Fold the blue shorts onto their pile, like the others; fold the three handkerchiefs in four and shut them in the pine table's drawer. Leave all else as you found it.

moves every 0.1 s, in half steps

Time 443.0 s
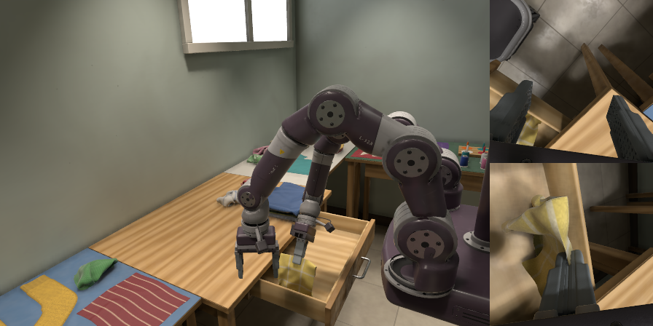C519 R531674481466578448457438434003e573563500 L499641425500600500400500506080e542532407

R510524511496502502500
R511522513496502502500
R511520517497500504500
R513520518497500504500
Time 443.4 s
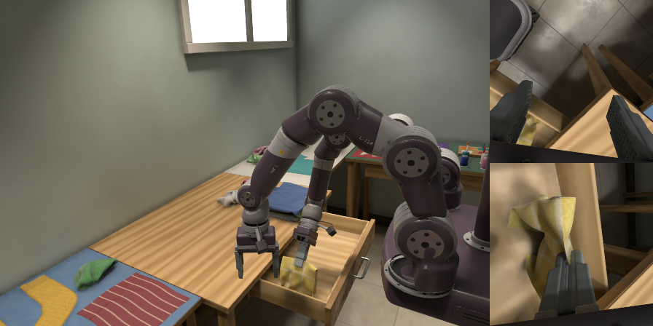C519 R534680484465576446458435436003e573569504 L499641425500600500400500506080e542532407

R513520516496500502500
R513518516496500502500
R513520518
R513520518499500503500
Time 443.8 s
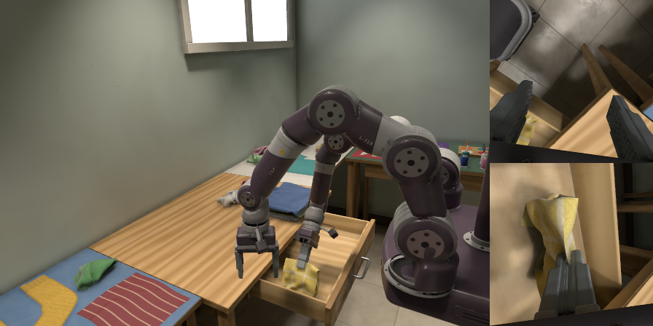C519 R536685488464574444459433438003e574574509 L499641425500600500400500506080e542532407

R513520516
R513520518498502501500
R513520518498502501500
R512520519498500501500
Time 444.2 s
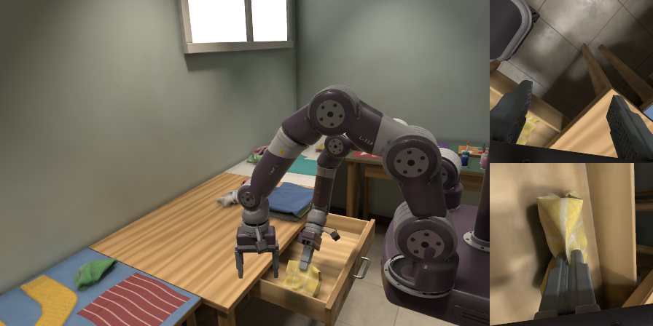C519 R539689492463573443460432439003e576580513 L499641425500600500400500506080e542532407

R513518518498500501500
R513516518499500503500
R513514516499500503500
R513514516
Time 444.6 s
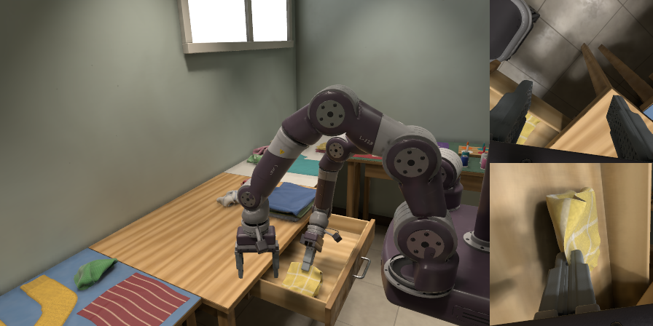C519 R542693496462572442461430440003e578584517 L499641425500600500400500506080e542532407

R512514514498500501500
R511512513
R508508512
R507508510
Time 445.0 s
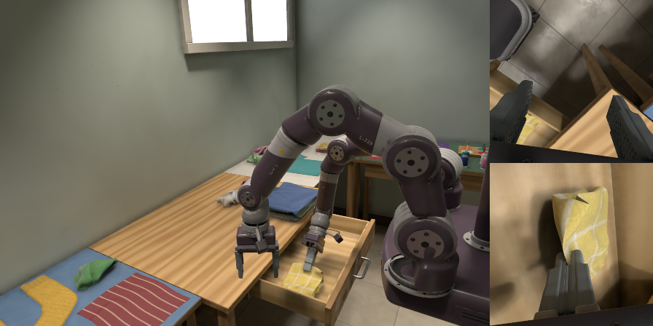C519 R544696499462571441461429441003e580588519 L499641425500600500400500506080e542532407

R506504508
R504502504
hold
hold
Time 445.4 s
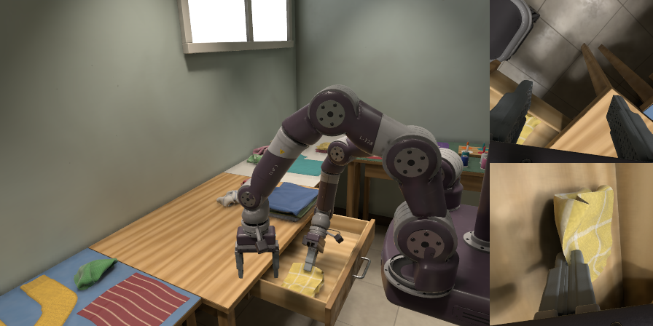C519 R544697500462571441461430441003e581589520 L499641425500600500400500506080e542532407

R502498499498500501500
hold
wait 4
R501498497
hold
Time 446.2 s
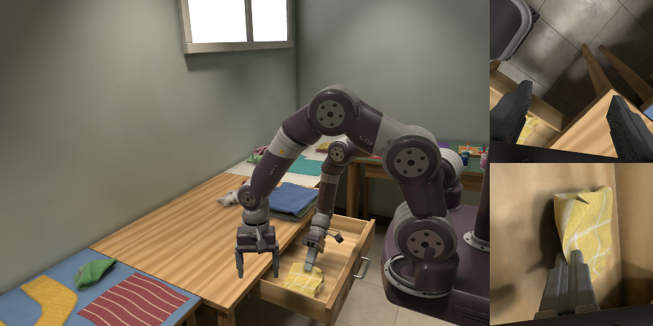C519 R544697500461570440461429441003e581589520 L499641425500600500400500506080e542532407

hold
hold
R501500497
R497502495
R496502491
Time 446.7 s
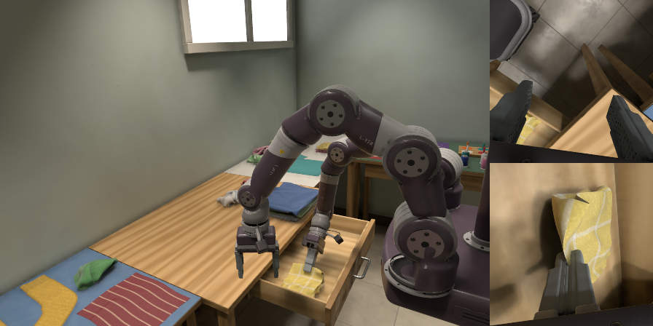C519 R544697499461570440461429441003e580590520 L499641425500600500400500506080e542532407

R495502489
R494504487
R495504489
R496504488
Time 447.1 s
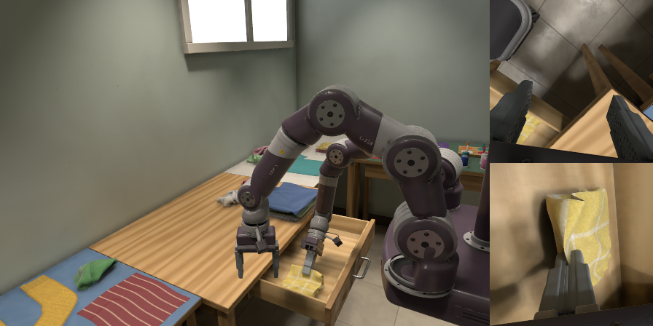C519 R542698497461570440461429441003e579591518 L499641425500600500400500506080e542532407

R497504490
R496502493
R497500495
hold
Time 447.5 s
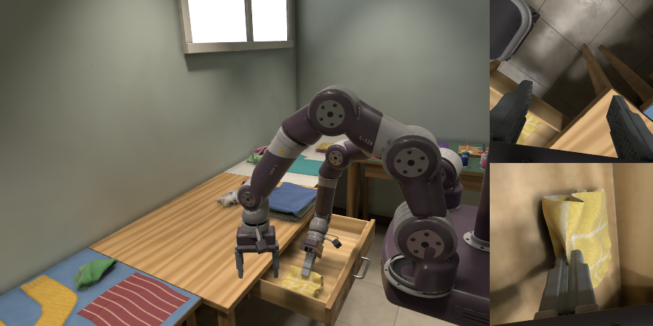C519 R541699495461570440461429441003e578591517 L499641425500600500400500506080e542532407

hold
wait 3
R502498499500500500511
hold
hold
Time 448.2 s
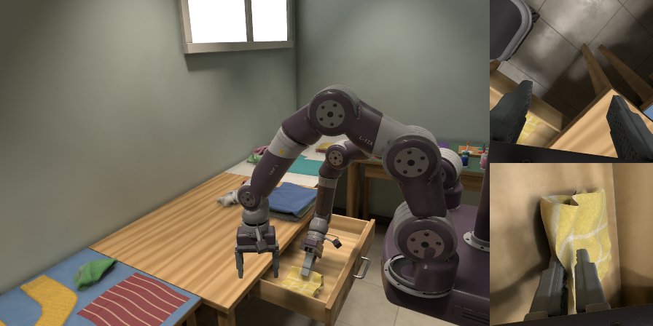C519 R541699495461570440461429441014e578591517 L499641425500600500400500506080e542532407

hold
R502498499500500500513
R503498501
R504498503
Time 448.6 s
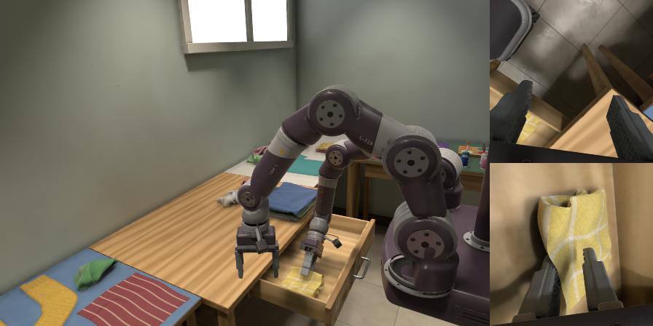C519 R541699495461570440461429441027e578591517 L499641425500600500400500506080e542532407

R506498508
R511496513
R514494520
R516492523500500500503
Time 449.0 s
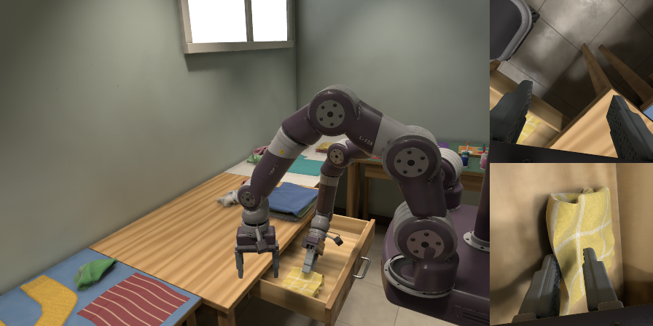C519 R543698498461570440461429441027e580591519 L499641425500600500400500506080e542532407

R517490525
R517488525502500499506
R518482527509500496500
R520476526517500489506
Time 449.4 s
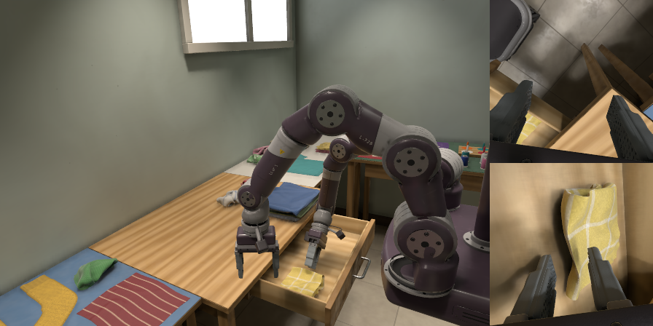C519 R548695505463574444459433438042e583587523 L499641426500600500400500506080e542532407

R521462528522500487500
R521448530523500484506
R520438526525498483500
R517432521525498483504
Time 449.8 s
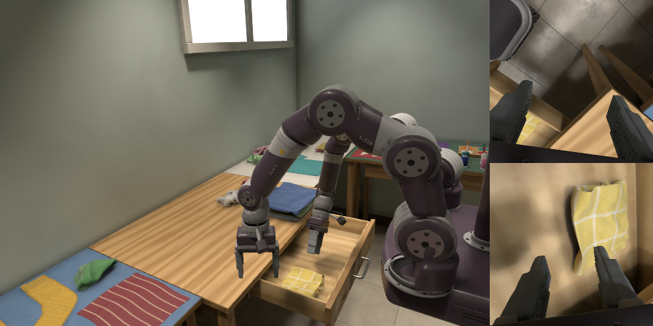C519 R552684511472586458453450428052e584571520 L499641425500600500400500506080e542532407

R512432514525498483500
R507434510525500483503
R504436507525500483500
R501434506525498483500
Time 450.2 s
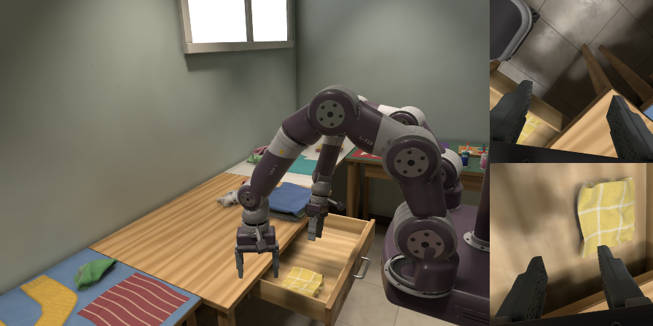C519 R553671514482595473448468421055e585553511 L499641425500600500400500506080e542532407

R498430505525498483500
R496430506525500483504
R496434504521500485500
R496440504520500486500
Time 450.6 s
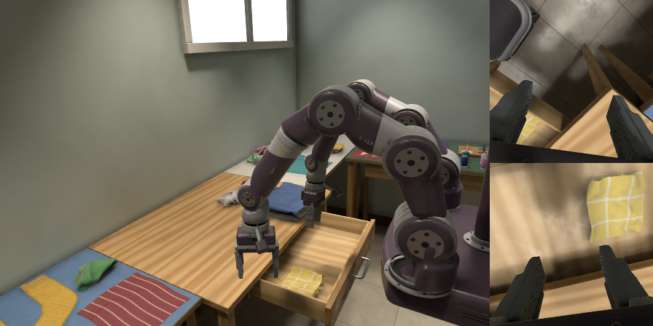C519 R552655515494600492445491417059e586539501 L499641425500600500400500506080e542532407

R497452504516500487500
R496466502511500490500
R498480501
R500492500
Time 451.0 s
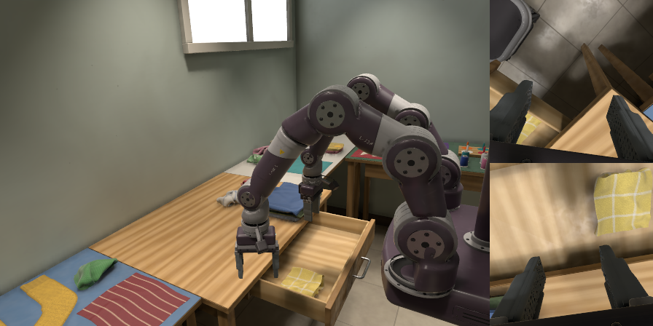C519 R551649516500600499445499417059e587535496 L499641425500600500400500506080e542532407

hold
hold
R507498496 L508498503500494500500
R510496493 L516500505500486500497
R515496490502500499500 L525500510500480500500
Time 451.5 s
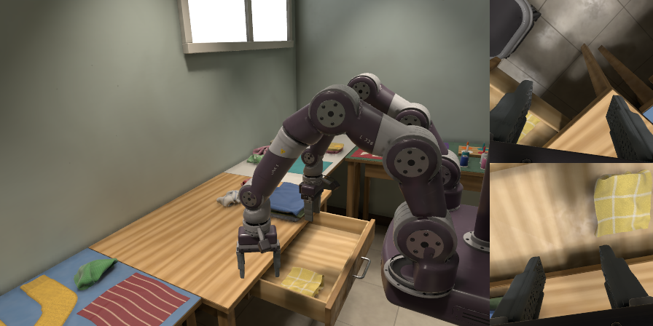C519 R552649515500600499445499416059e587534495 L501641426500600500400500500077e543531407

R519496488 L530502514500474500500
R521494487 L532502515500472500500
R521494487 L530502516502472499496
R519494488 L531502518502472499500
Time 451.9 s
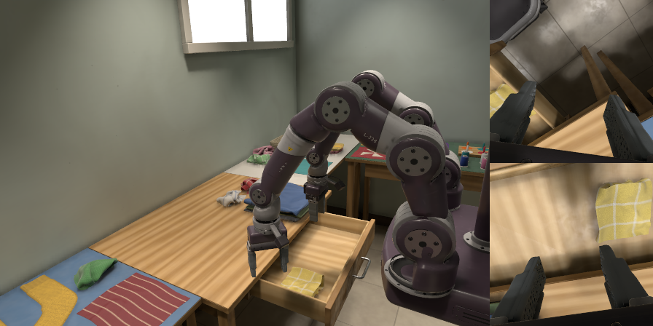C519 R556648513500600500445500416059e589532493 L507642430500600500402500480073e546530409

R520496486 L532502515500472500500
R521496487 L532502515500472500500
R521496487 L532502515501472497496
R521494487 L530502516501472497500
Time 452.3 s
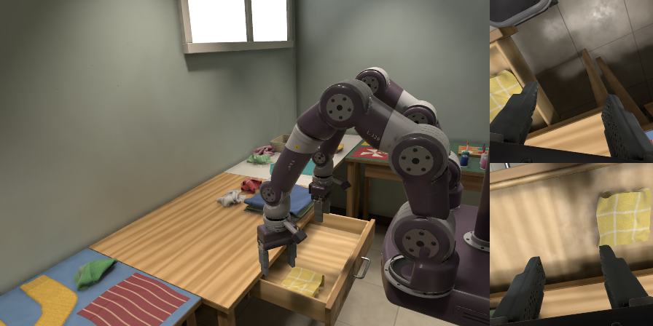C519 R560647510500600500445500416059e591530492 L513643433500600500409500459069e549530411

R519494488 L532502515500472500500
R519496488 L532502515500472500500
R520496486 L530502516502472499495
R520496486 L532502515502472499500
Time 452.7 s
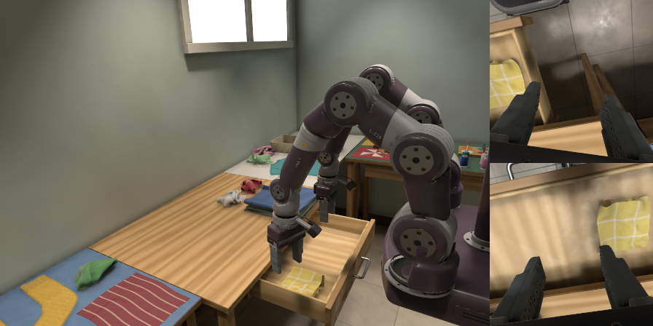C519 R564646507500600500445500416059e594528490 L520643437500600500420500440064e552529413

R519494488 L532502515500472500500
R521494487 L530502516500472500500
R521496487 L530502516502474499497
R519496488 L530502514502476499500
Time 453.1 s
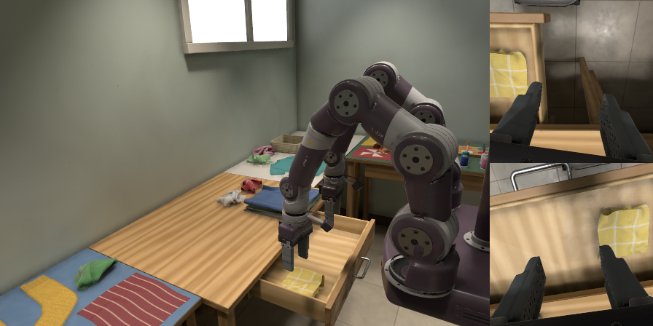C519 R567646505500600500445500416059e596526489 L526644440499600499432499426061e555529415

R515496490 L526502512502478499500
R512496492 L518502509502484499500
R508496494 L512500505499490498500
L507498501499494498500
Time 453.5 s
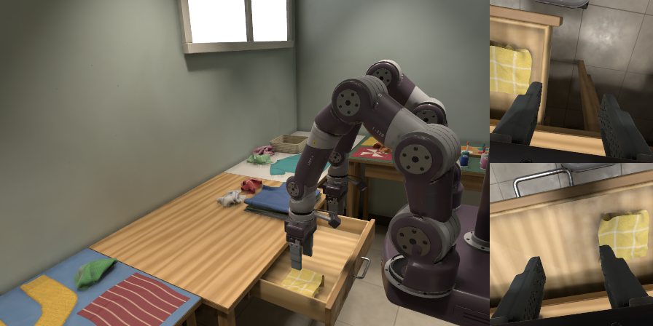C519 R570645503500600500445500416059e598525488 L530645443500600500445500417061e557529416

hold
hold
L502500499
hold
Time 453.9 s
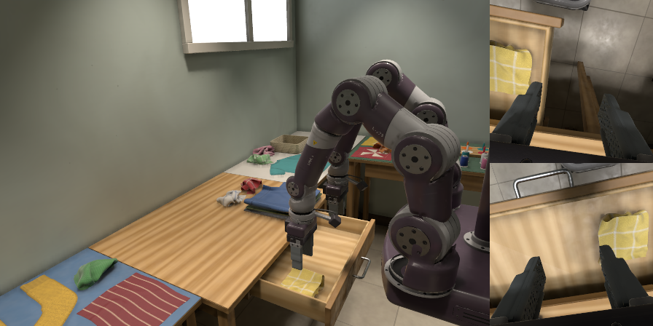C519 R570645503500600500445500416059e598525488 L531645443500600500445500416061e557529416

R502496499e496496502 L502496499
R502486499e496488502 L502486499
R502474499e496474502 L502474499e502476499
R501462497e496462502 L502462499e503464496
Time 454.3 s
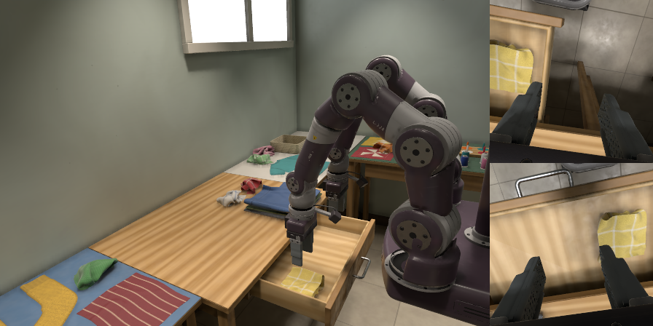C519 R570642503500600500445500416059e597522488 L531642443500600500445500416061e557526416

R501452497e498452501 L502450499e502454499
R502444499e505448497 L502442499e503446496
R502442499e507448496 L501444497e504448496
R502448499e504452498 L501448497e503452496
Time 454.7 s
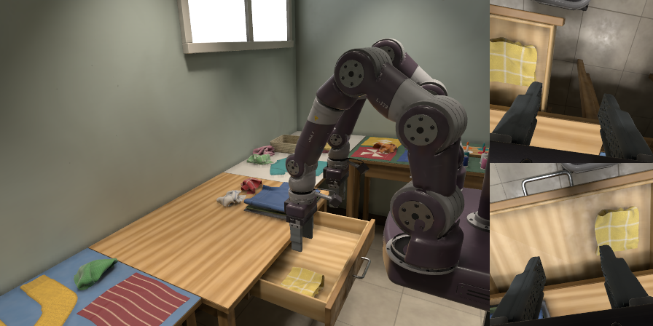C519 R570629503500600500445500416059e598511488 L531629443500600500445500416061e558515415

R502454499e500456500 L502454499e500456500
R502458499e498458501 L502458499e499458503
R502456499e498456501 L502456499e500456500
R502454499e500456500 L502454499e500456500
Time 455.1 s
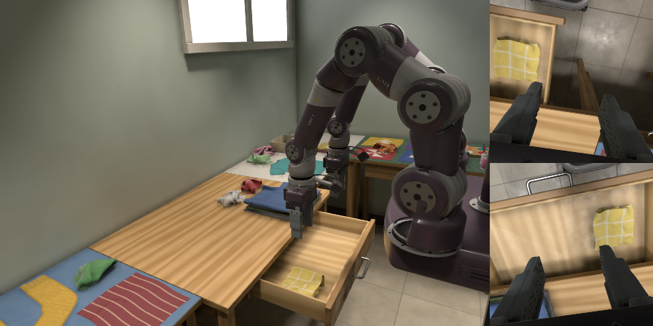C519 R570621503500600500445500416059e598501488 L531621443500600500445500416061e558505415

R502456499e500458500 L502456499e500456500
R501458497e500458500 L502458499e500458500
R501458497e498460501 L502458499e500458500
R502462499e496460502 L501462497e496460502
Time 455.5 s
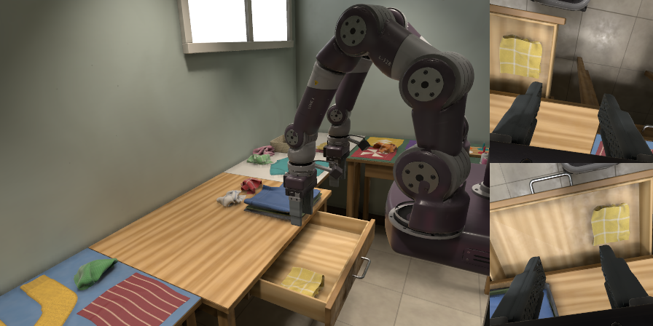C519 R570610503500600500445500416059e598492488 L531610443500600500445500416061e558496415

R502470499e490466507 L501470497e494466505
R502482499e494480505 L502482499e496480504
L502494499
hold
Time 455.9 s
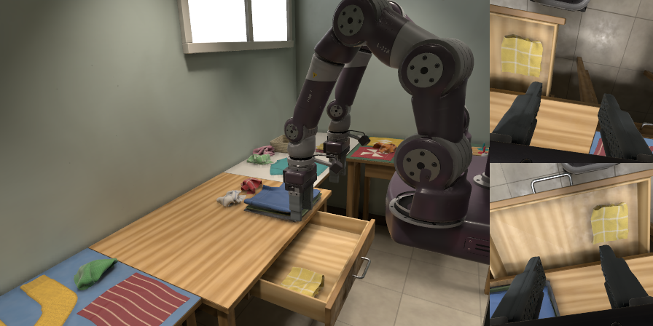C519 R570608503500600500445500416059e597487488 L531608443500600500445500416061e557492416

hold
hold
hold
B500499500
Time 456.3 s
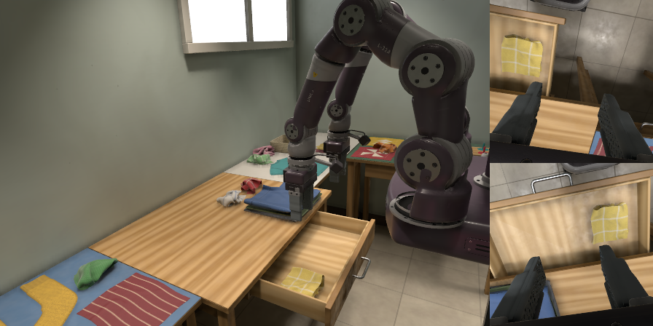C519 R570607503500600500445500416059e597487488 L531607443500600500445500416061e557492416

B501496500
B502491500
R503500501 B503486500
B504481500
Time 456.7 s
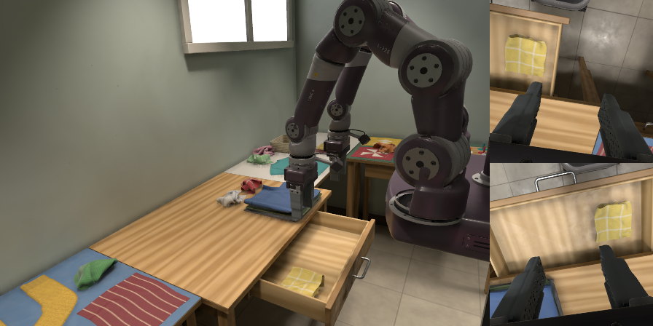C519 R572608507501600500445500416059e598487492 L532607447500600500445500416061e558492419

B506476500
B507472500
B508468500
B508464500
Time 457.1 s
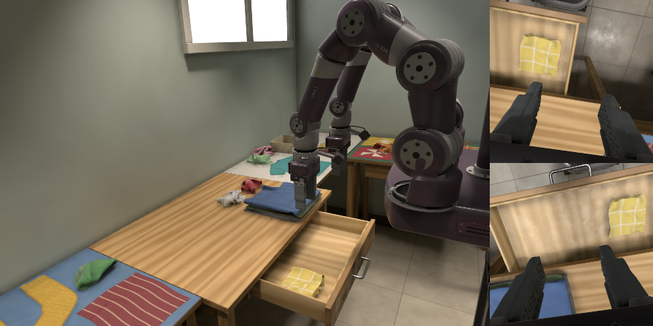C519 R576608518500600500445500416059e602487503 L536607458500600500445500416061e562492431

B509460500
B511455500
B512451501
B512448501
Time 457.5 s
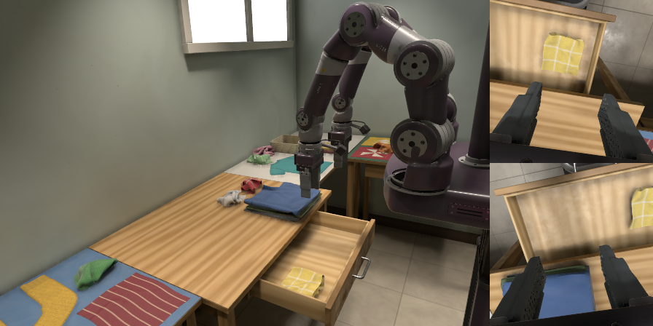C519 R583608539500600500445500416059e609487522 L544607479500600500445500416061e569492450

B513445500
B514442500
B514439500
B514437500
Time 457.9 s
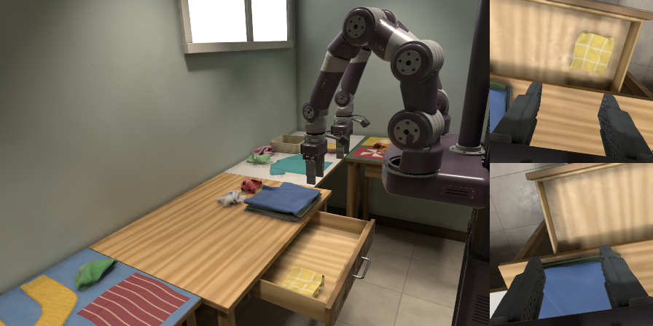C519 R592608564500600500445500416059e618487546 L553607504500600500445500416061e578492474

B515435500
B516433500
B517431500
B517429501
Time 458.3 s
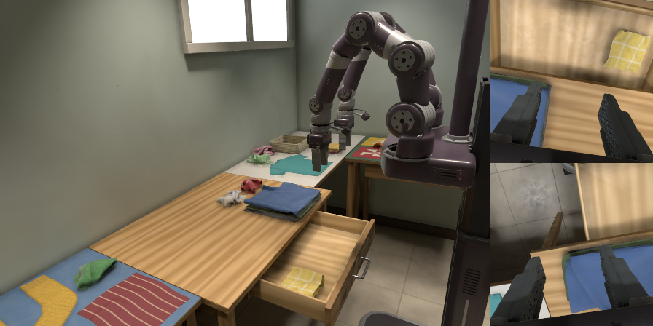C519 R603608593500600500445500416059e628487575 L563607533500600500445500416061e588492502

B517428501
B517428500
B517428500
B517428500
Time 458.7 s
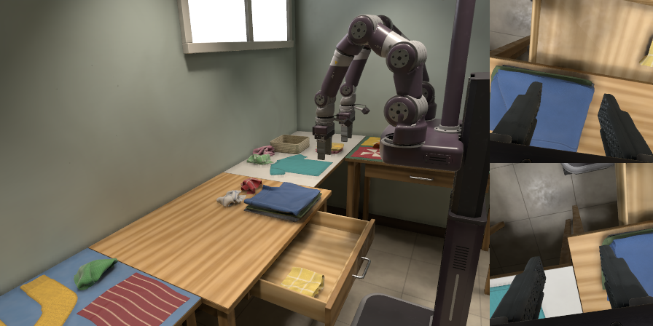C519 R612608620500600500445500416059e639487605 L573607560500600500446500416061e599491533

B517428500
B516428500
B516429500
B516431501
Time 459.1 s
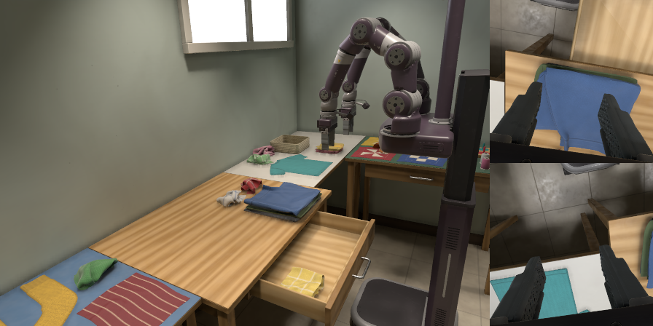C519 R625608654500600500445500416059e650487636 L585607594500600500446500416061e610491563

B516433501
B516434500
B515436500
B514439500
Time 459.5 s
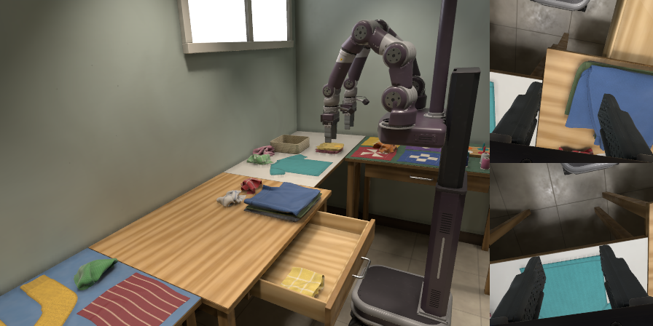C519 R634608682500600500446500416059e660487664 L595607622500600500446500416061e620491591

B514441500
B513444500
B512448500
B512451500
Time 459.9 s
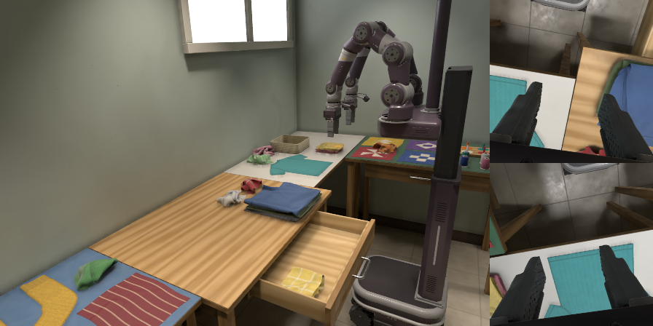C519 R643608705500600500445500416059e669487688 L604607645500600499446500416061e629491615

B511455500
B510459501
B509463501
B508467500
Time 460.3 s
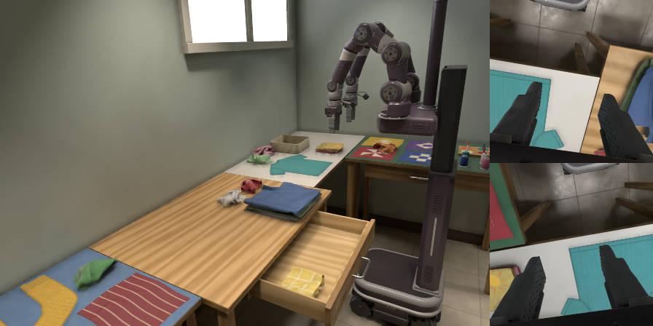C519 R648608721500600500446500416059e675487705 L609607660500600499446500416061e635491633

B506471500
B505475500
B505480500
B504485500
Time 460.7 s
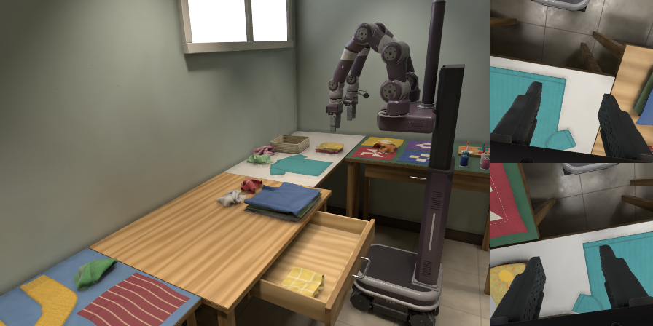C519 R652608731500600500446500416059e679487716 L613607671500600499446500416061e639491644

B502490500
B501495500
hold
hold
